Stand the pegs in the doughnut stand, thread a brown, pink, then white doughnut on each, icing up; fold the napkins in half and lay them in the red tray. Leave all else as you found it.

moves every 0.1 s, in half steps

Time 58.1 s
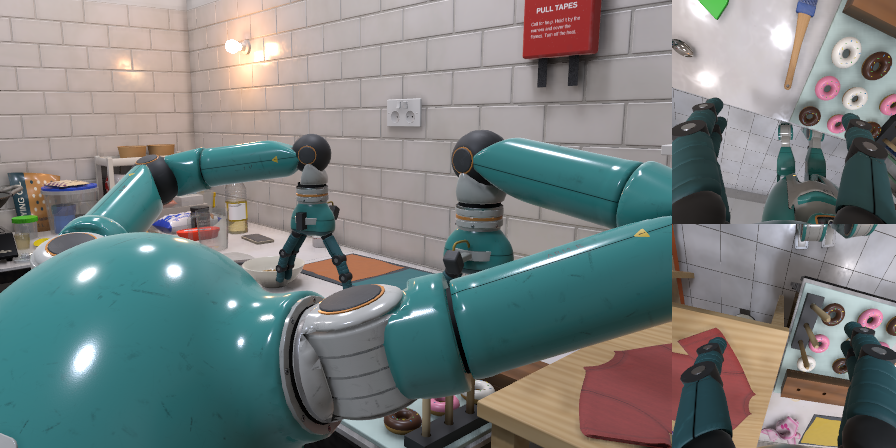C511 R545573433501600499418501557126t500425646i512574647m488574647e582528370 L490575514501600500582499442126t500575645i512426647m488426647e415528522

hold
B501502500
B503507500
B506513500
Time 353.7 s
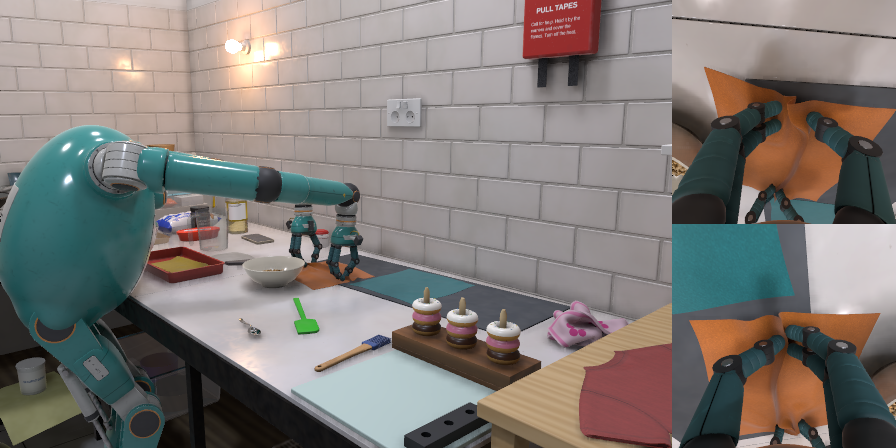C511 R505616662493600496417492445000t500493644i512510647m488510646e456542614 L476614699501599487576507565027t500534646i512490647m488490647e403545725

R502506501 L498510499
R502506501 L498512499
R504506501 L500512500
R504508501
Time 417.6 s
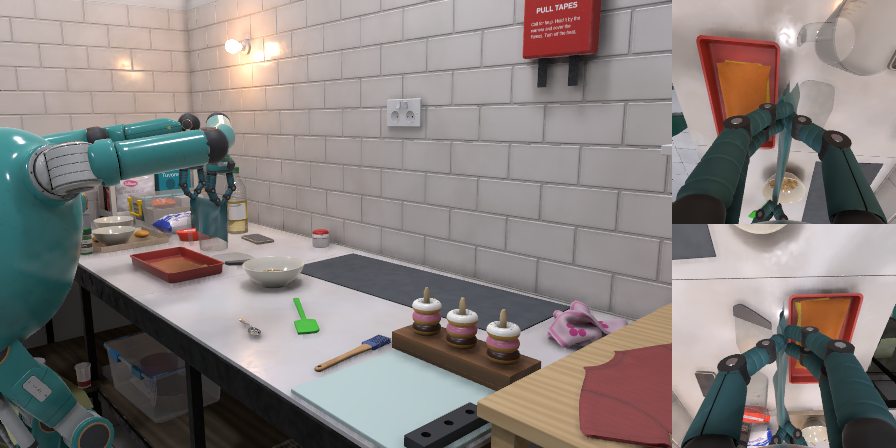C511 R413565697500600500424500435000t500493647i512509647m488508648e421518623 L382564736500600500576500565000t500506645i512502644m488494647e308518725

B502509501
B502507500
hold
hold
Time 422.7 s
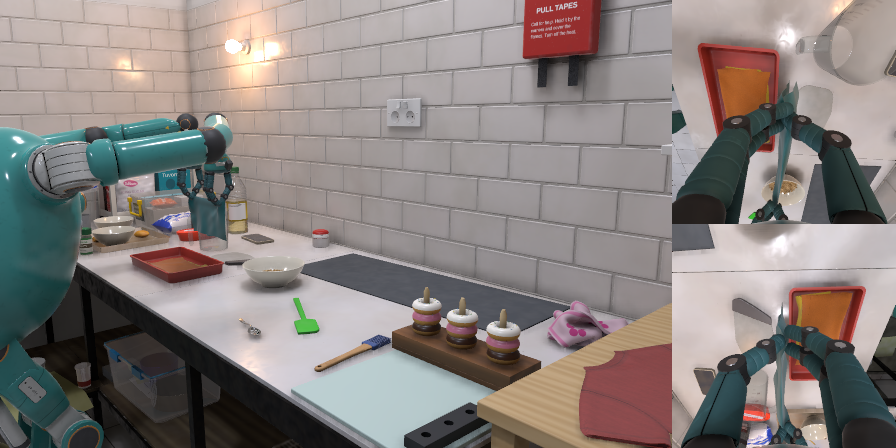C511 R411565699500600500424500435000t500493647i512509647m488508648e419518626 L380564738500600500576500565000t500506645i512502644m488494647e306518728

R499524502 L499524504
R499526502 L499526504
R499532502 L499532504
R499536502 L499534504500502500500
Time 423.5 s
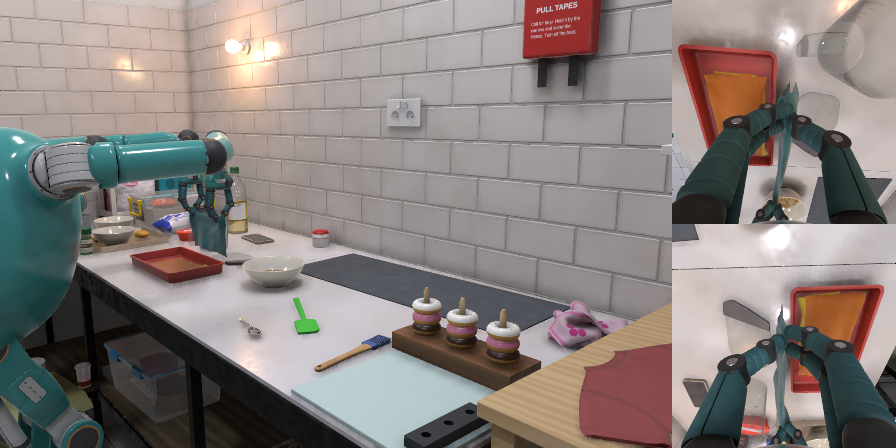C511 R410579700500600500423500436000t500493647i512509647m488508648e419525626 L380578740500600500576500564000t500506645i512502644m488494647e305525729

R497536497 L496536501
R494534494 L491534497
R487530489 L486530491
R482526485 L481524487
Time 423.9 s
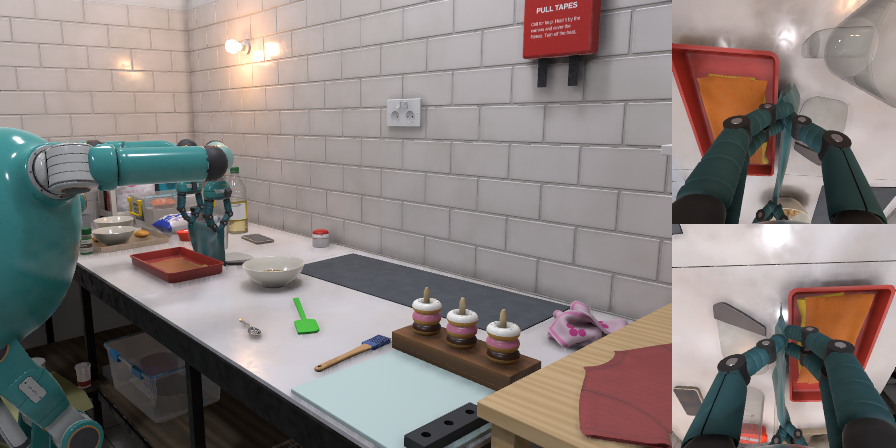C511 R409586699500600500424500436000t500493647i512509647m488508648e420529625 L378586739500600500577500564000t500506645i512502644m488494647e303529730

R479520480 L476520483
R475518479e509502486 L473518480
R475518479 L473518480
R475516479 L472518482
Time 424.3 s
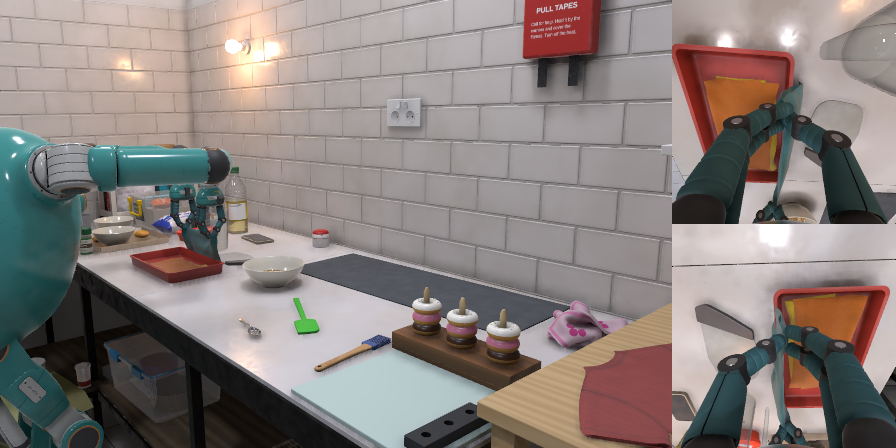C511 R404591695500600500424500436000t500493647i512509647m488508648e422531622 L373590735500600501576500564000t500506645i512502644m488494647e298531733

R475518479 L473518480
R475518479 L473518480
R475518479 L473518480
R474518478 L473518480
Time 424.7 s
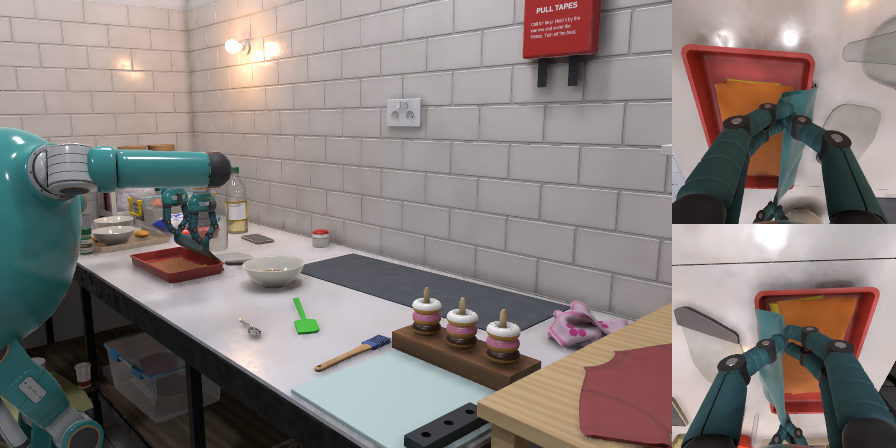C511 R398594691500600500424500436000t500493647i512509647m488508648e423533620 L367594730500600500576500564000t500506645i512502644m488494647e292534735

R474520478 L473518480
R475520479 L472518482
R475518479 L473518480
R475518479 L475518481
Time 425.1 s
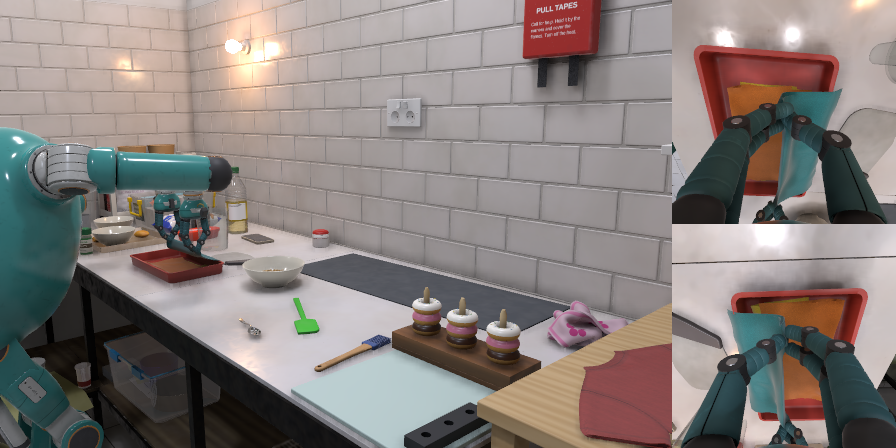C511 R393599687500600500424500436000t500493647i512509647m488508648e424536618 L362598726500600500577499564000t500506645i512502644m488494647e287535737

R475518479 L473520480
R475518479 L472518482
R475518481 L472518482
R477518482 L474518483
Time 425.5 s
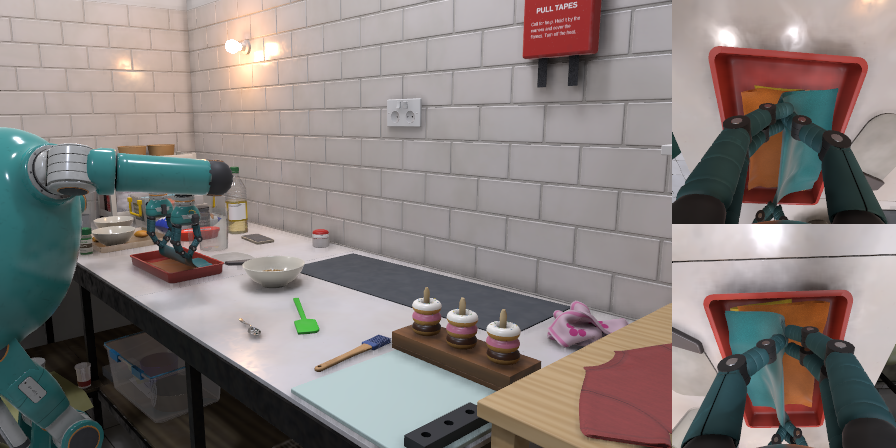C511 R387602682500600501423500436000t500493647i512509647m488508648e424538617 L356602722500600500576499564000t500506645i512502644m488494647e283537738

R479516482 L478514484
R484512484 L481512487
R487508489 L484510490
R490506492 L488506492
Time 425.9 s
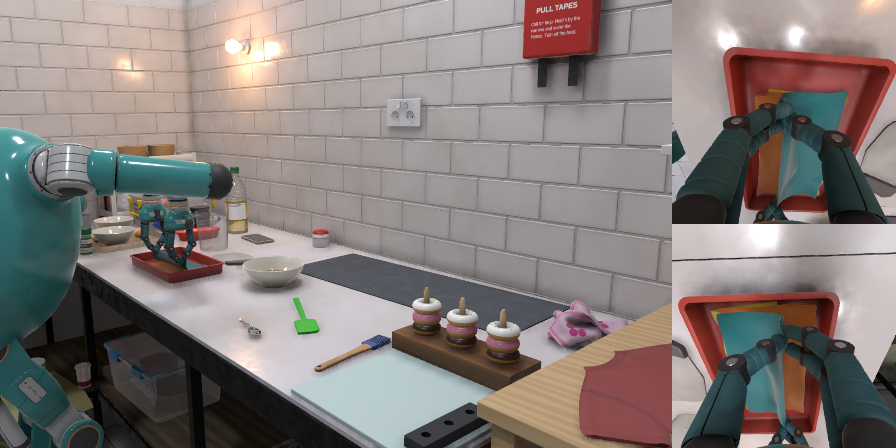C511 R383605679500600501423500436000t500493647i512509647m488508648e424540616 L352605719500600500576500564000t500506645i512502644m488494647e280539738

R495504496
hold
L499500502
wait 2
R501500498
hold
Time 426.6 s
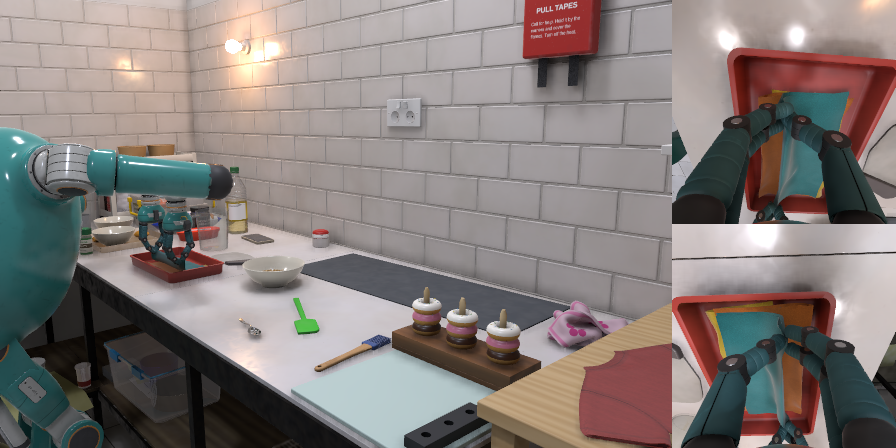C511 R382606679500600500424500436000t500493647i512509647m488508648e424540616 L352605718500600500576500564000t500506645i512502644m488494647e279539738

hold
R499504497 L496504499
R495506496 L495508496
R494510494 L491510495
R492512493 L491510495
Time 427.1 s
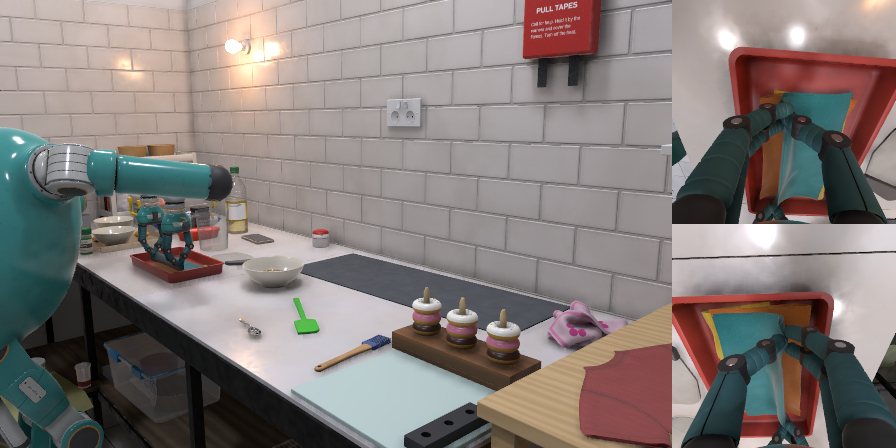C511 R382607678500600500423500436000t500493647i512509647m488508648e424541616 L351607717500600500576500565000t500506645i512502644m488494647e279540738

R492512493 L491512495
R492512493 L491512495
R494512494 L491512495
R494512494 L491512495
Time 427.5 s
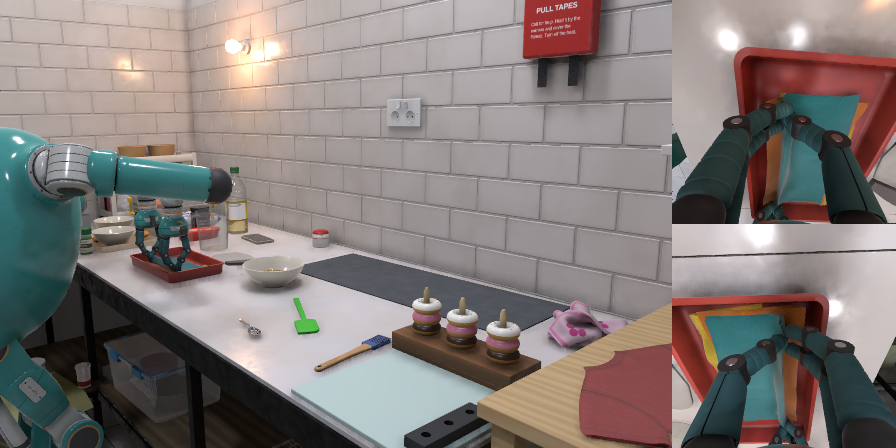C511 R380609677500600500424500436000t500493647i512509647m488508648e424543616 L349609716500600500576500564000t500506645i512502644m488494647e278541738

R496512494 L492512497
R497510497e499498502 L496508499
R499504497 L498504499
hold
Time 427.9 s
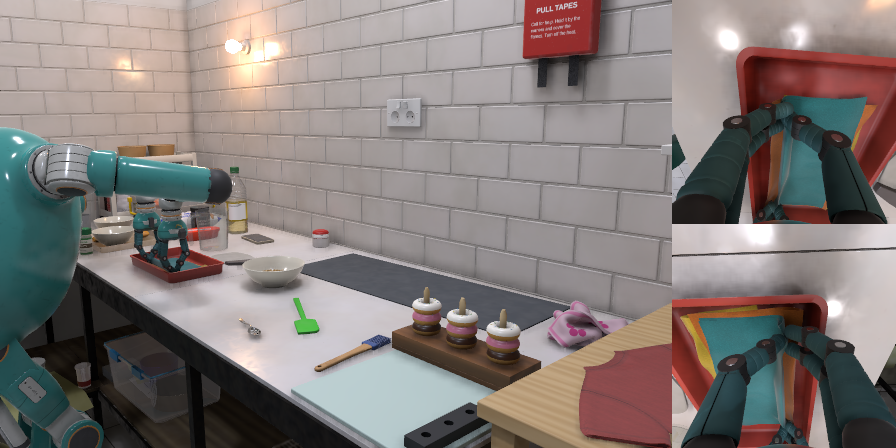C511 R379612676500600501424500436000t500493647i512509647m488508648e423543616 L348611715500600500576500565000t500506645i512502644m488494647e277542738

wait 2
Rt500515492i500490496m500486494 L499500502m500512495
R502500501t500509495i500494497m500492496 L501500504t500494496i500498500m500506497
Rt500498498i500501499m500501498 L501498504t500504499i500489502m500497499
R502498501t500491499i500506500m500507499 L501498503t500510500i500484502m500492499
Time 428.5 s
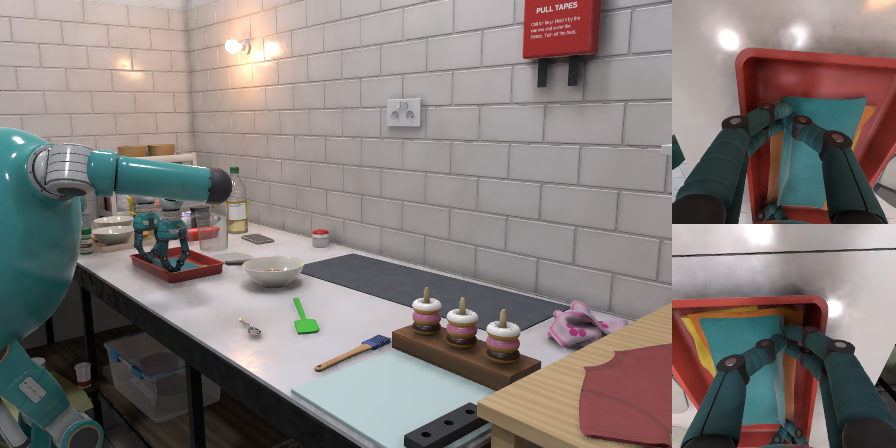C511 R379612676500600501423500436000t500493646i512508646m488508648e423543616 L348611716500600500576500565000t500506645i512501644m488494647e277542738

Rt500490499i500507500m500508499 Lt500511501i500485503m500491500
Rt500492500 Lt500508501
R499500502t500497500m500503500 Lt500503501m500497501
Lm500499500
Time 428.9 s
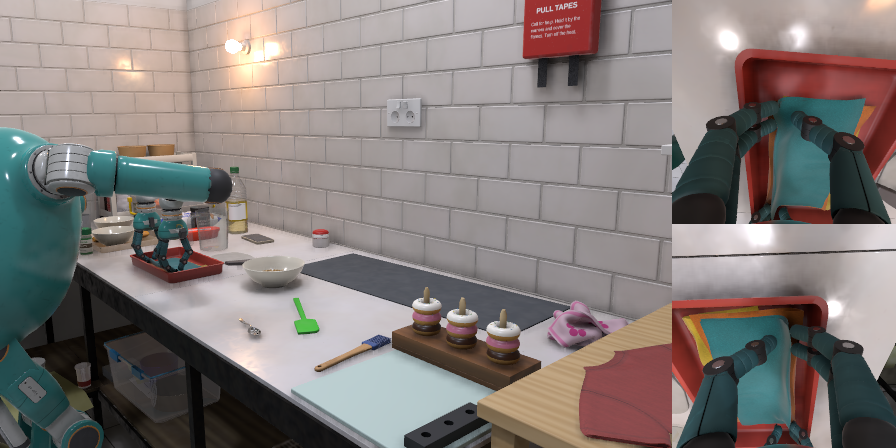C511 R379611676500600500423500436014t500483645i512515646m488515646e423543616 L348611716500600500576500565014t500517646i512486647m488485647e277542738

hold
Lt500499500
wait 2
R500496500 L500496500
R500490500 L500490500
R500484500 L500484500
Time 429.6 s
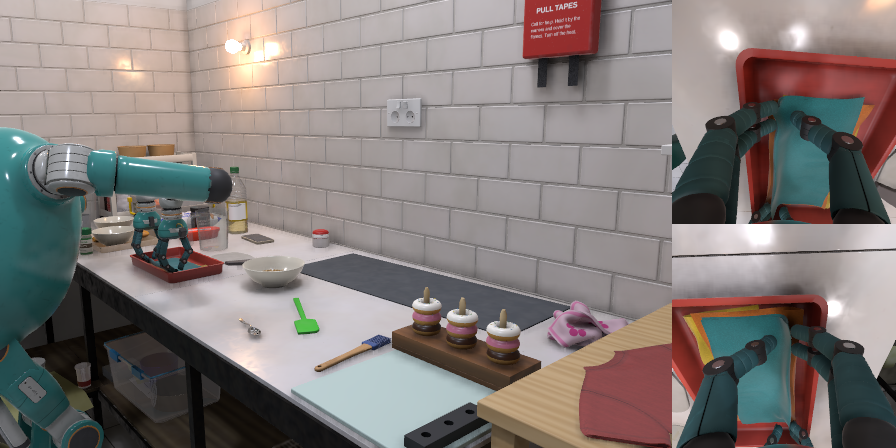C511 R379610676500600500424500436015t500483645i512515646m488515646e424542616 L348610716500600500576500565014t500516646i512486647m488485647e277541738

R500480500 L500482500
R502476501 L502478501
R504474501 L503472503
R505472504 L507470504
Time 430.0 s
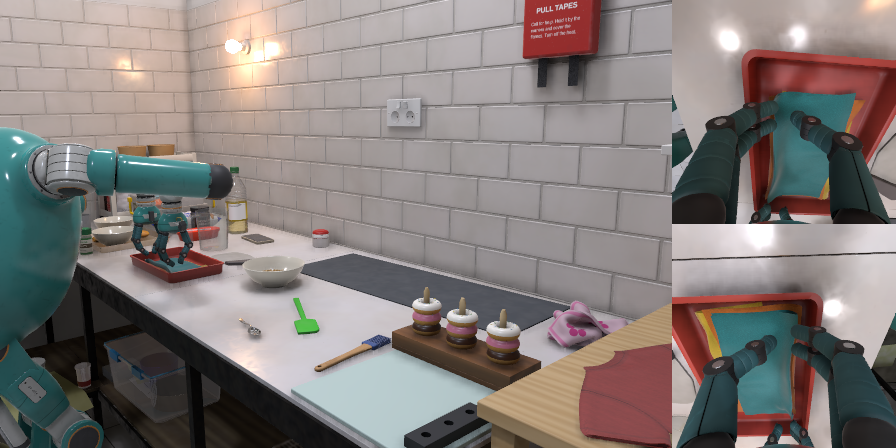C511 R380605676500600500423500436015t500483645i512515646m488515646e424540616 L349605716500600500576500565014t500516646i512486647m488485647e277539738

R506474506 L507474504
R507476504 L507478504
R505480504 L504480506
R503488503 L503488503
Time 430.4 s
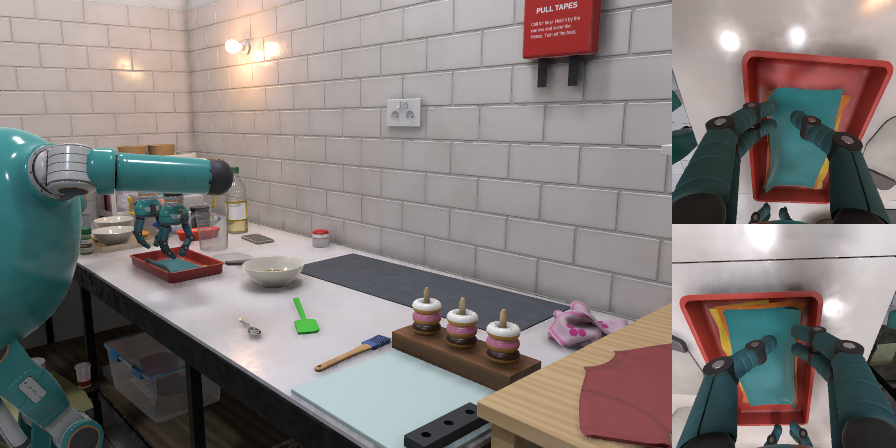C511 R381600677500600500424500436015t500483645i512515646m488515646e424537616 L350600717500600500576500565014t500516646i512486647m488485647e278536739

hold
L501500498
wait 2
L500500500
R500498500t500495500i500505500m500505500 L500498500t500504499i500496500m500497500
R499490497t500487500i500513500m500513500 L499490502t500512499i500488500m500488500
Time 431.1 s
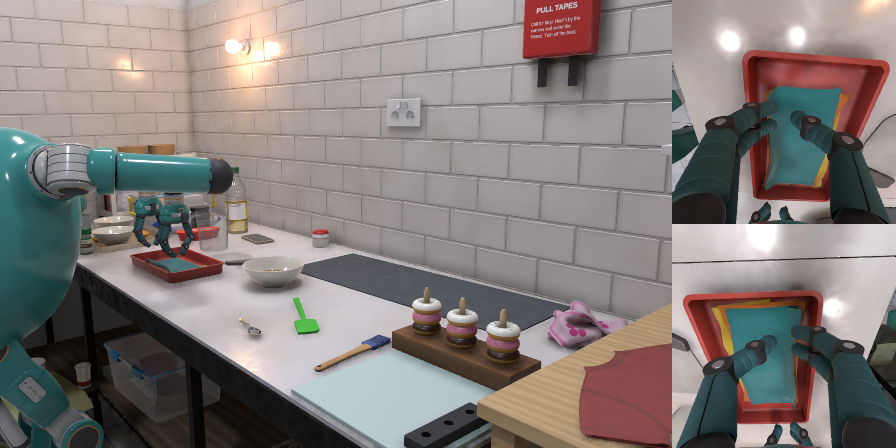C511 R381600678500600500423500436016t500483645i512516646m488516646e424537616 L350599717500600500576500565015t500517646i512485647m488484647e278536739

R499480497t500479500i500521500m500521500 L497480501t500520500i500480500m500481500
R501472498t500475500i500526500m500526500 L497472501t500525500i500475500m500475500
R501468498t500473500i500527500m500527500 L497468501t500526500i500473500m500473500
R501466496t500474500i500527500m500528500 L495464503t500527500i500472500m500472500
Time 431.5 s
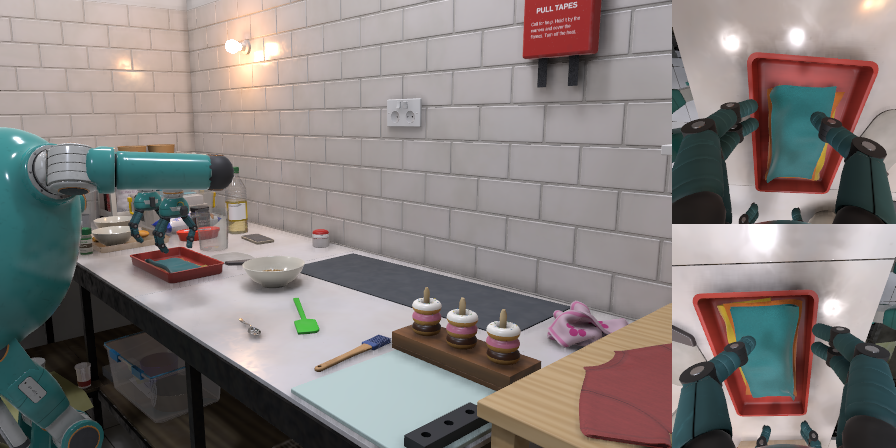C511 R381594677500600500423500436071t500455646i512543647m488543647e425534616 L350594717500600500576500564067t500543646i512459647m488459647e277533739

R499466496t500473500i500527500m500525500 L495464503t500527500i500474500m500472500
R500466494t500479500i500521500m500517500 L494464500t500522500i500476499m500476499
R500466494i500514499m500511500 L492466499t500512500
R501464492501500498500m500508499 L489466501501500498500t500506500i500492499
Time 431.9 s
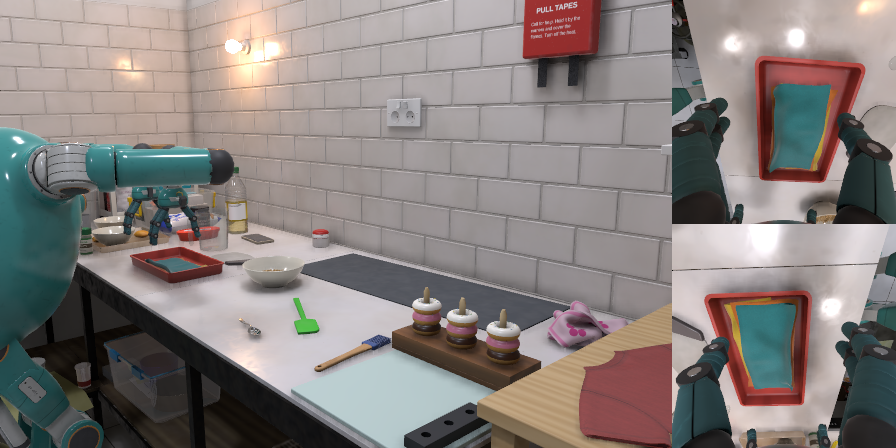C511 R381587676500600501423500436126t500427646i512572647m488569647e425530615 L348586718500600501576499564126t500572646i512428647m488428647e276530739

R499464489502500494500t500498500 L487466500504500495500t500505499
R500466487504500493500 L485466499504500493500t500503499e480474502
R500468487504500493500 L485468499504500495500
R503468486504500495500 L484468497504500495500
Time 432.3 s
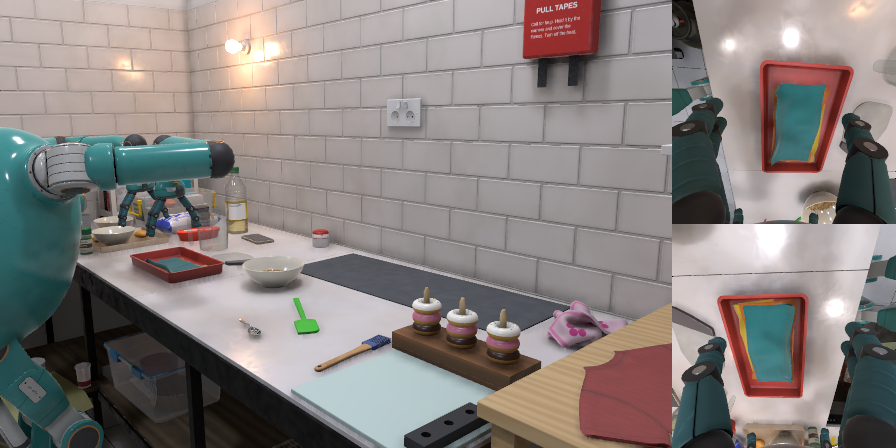C511 R381579674504600503424506436126t500425646i512574646m488574646e426525614 L345579718504600503576494564126t500575645i512426646m488426646e272525740

R503468486504500495500 L482468496504500495500
R500470487504500495500e501472492 L484468499504500495500
R500472487504500495500 L485472499504500495500
R502476488504500495500 L485476499504500495500
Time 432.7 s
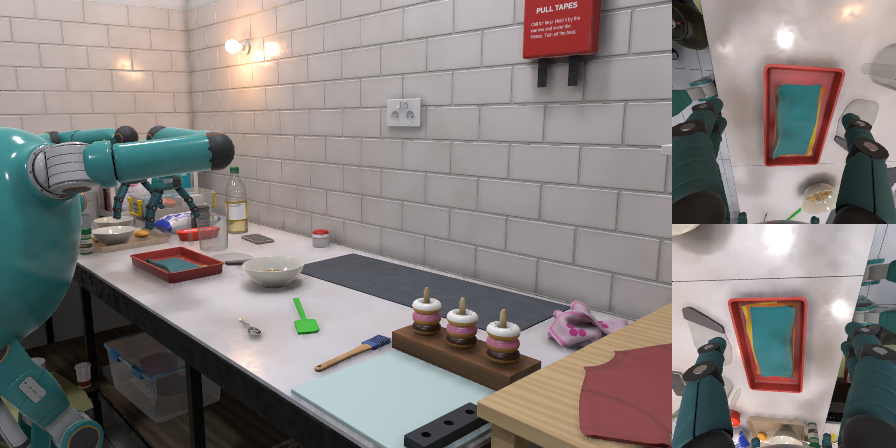C511 R382573671508600506424510436126t500425646i512574646m488574646e427520611 L342572717508599506576490564126t500575645i512426646m488426646e267521740

R501480490 L488480498503500497500
R500484494501500496500 L492484499
R499488496 L494488498501500498500
R501494498
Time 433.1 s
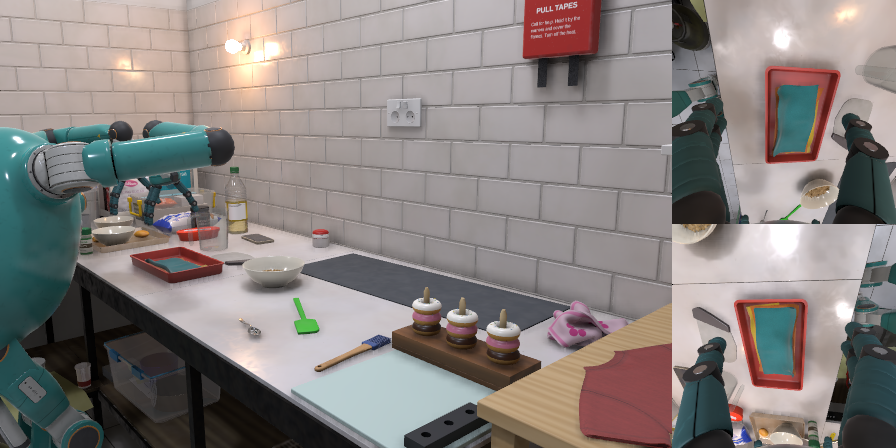C511 R382569669511599508424514436126t500425646i512574646m488574646e427518610 L340568717511599508576487564126t500575645i512426646m488426646e264519740

hold
hold
hold
hold
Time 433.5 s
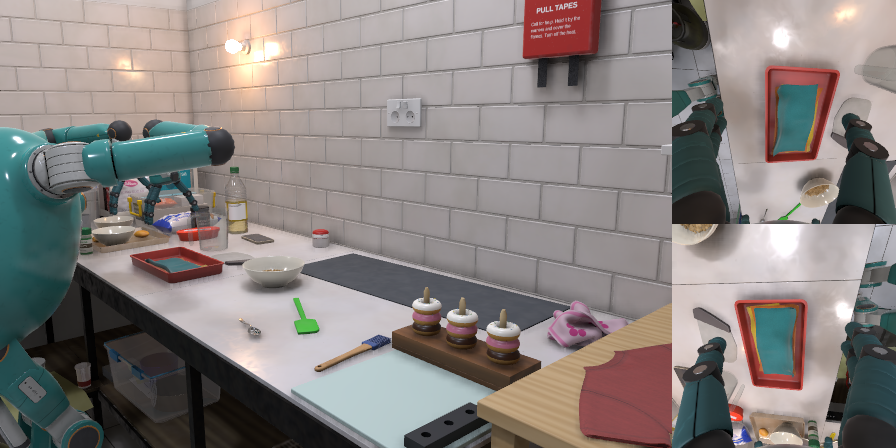C511 R382569669511599508424513436126t500425646i512574646m488574646e427518610 L340568717511599508576486564126t500575645i512426646m488426646e264519740

hold
hold
hold
hold
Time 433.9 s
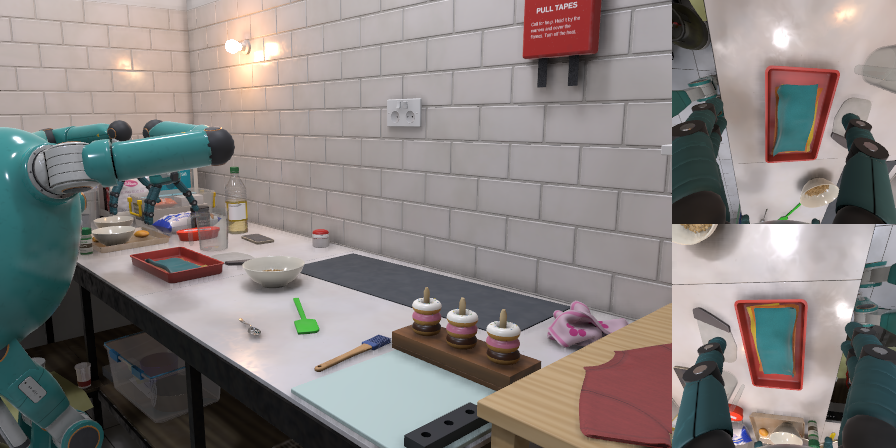C511 R382569669511599508424513436126t500425646i512574646m488574646e427518610 L340568717511599508576486564126t500575645i512426646m488426646e264519740

done
